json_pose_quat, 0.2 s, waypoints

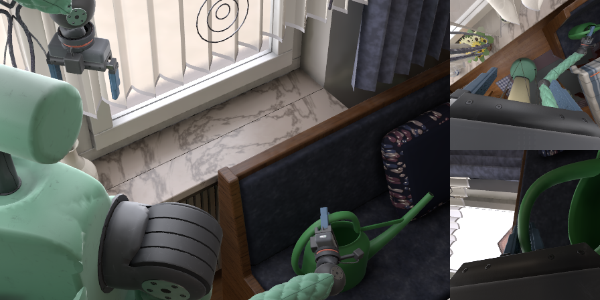R 780 -455 290, 98 16 12, 16 -27 -95, 19. L 484 58 930, 4 3 -100, 0 -100 -3, 110. Camera -540 -451 1851, 69 15 -71, 20 -98 -2
{"right": {"position": [0.780, -0.455, 0.290], "rotation": [0.494, -0.561, 0.351, -0.564], "gripper": 0.019}, "left": {"position": [0.484, 0.058, 0.930], "rotation": [0.015, -1.000, 0.003, -0.022], "gripper": 0.110}}

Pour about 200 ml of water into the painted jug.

{"right": {"position": [0.781, -0.456, 0.293], "rotation": [0.494, -0.561, 0.352, -0.564], "gripper": 0.000}}
